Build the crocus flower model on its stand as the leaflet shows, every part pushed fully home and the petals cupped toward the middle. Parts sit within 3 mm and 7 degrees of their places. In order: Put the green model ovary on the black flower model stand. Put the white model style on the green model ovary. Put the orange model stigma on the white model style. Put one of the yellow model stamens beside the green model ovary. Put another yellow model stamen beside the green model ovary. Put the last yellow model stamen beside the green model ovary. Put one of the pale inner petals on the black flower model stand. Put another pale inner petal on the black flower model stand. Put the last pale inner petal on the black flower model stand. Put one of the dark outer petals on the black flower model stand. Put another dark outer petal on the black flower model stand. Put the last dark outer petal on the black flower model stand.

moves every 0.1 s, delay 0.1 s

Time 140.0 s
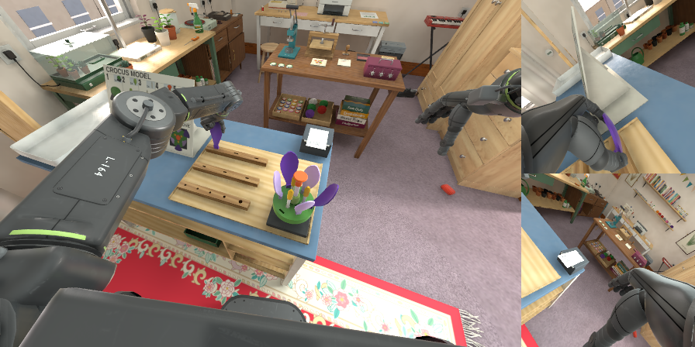C550 R590565325500600500513500599080t513490603i518589604m503590605r489590602l476588586e617513233 L457620400504599513594500467033t513492604i512430605m505462553r491465548l482465543e447557319 E507552

L499479498500502500500e495480501
L500479498500505500500e491476498
L500483497500510500500
L501489495500516499500
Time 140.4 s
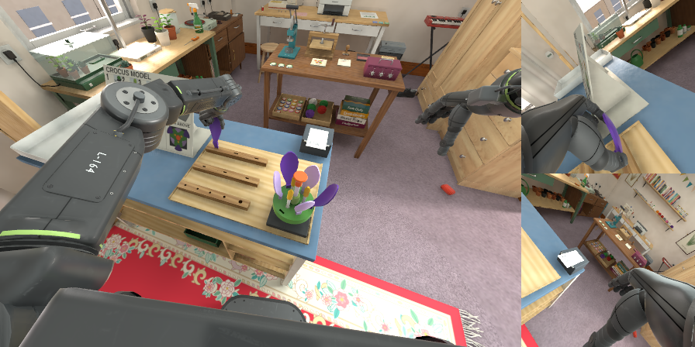C550 R590565325500600500513500599080t513490603i518589604m503590605r489590602l476588586e617513233 L457614399505599513593500464033t513492604i512430605m505462553r491465548l482465543e445552319 E507552

L501493494500520499500
L502495493500522499500
L503496492500523500500
L504496490500524500500
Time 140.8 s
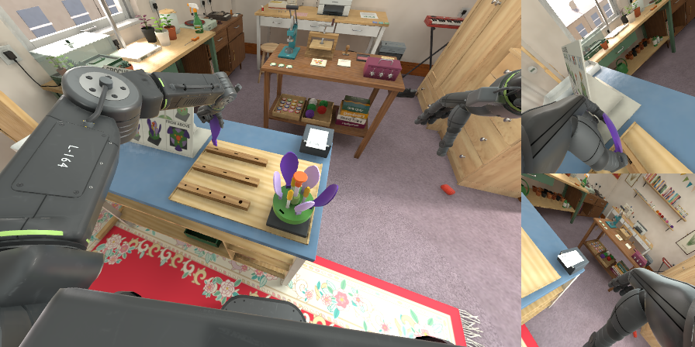C550 R590566325500600500513500599080t513490603i518589604m503590605r489590602l476588586e617513233 L458611398508599511583500445033t513492604i512431605m505462553r491465548l482465543e436546318 E507552

L505496489500524499500
L505496488500523499500e472494491
L505495488500523499500t500481498r500499499e474495491
L506496487500523500500e476494490
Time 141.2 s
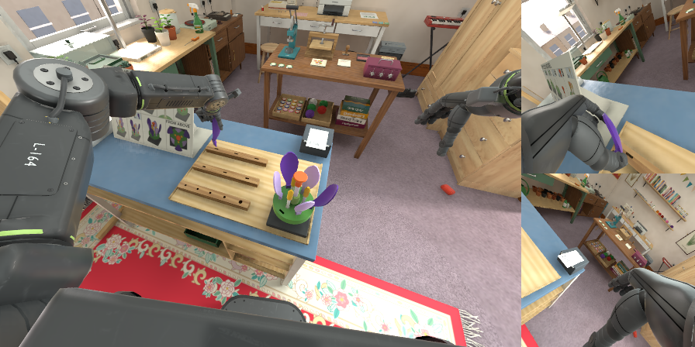C550 R590565325500600500513500599080t513490603i518589604m503590605r489590602l476588586e617513233 L460609395511599509564500423033t513492604i512431605m505462553r491465548l482465543e426543315 E507552

L507495485500524500500e478492490
L508495483500524500500e479492490
L508495482499523499500e479493489
L509496481499523499500e481493489
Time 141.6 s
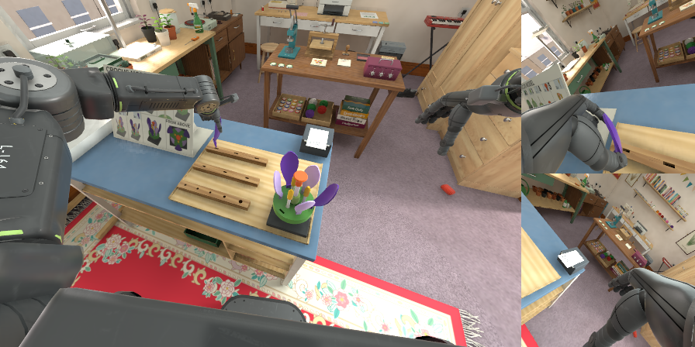C550 R590565325500600500513500599080t513490603i518589604m503590605r489590602l476588586e617513233 L463606390512599506539501408033t512492604i512431605m505462553r491464547l482465543e418541312 E507552

L510496480499523499500e482493489
L511495479500524499500
L511495477500523499500
L511496476500523499500
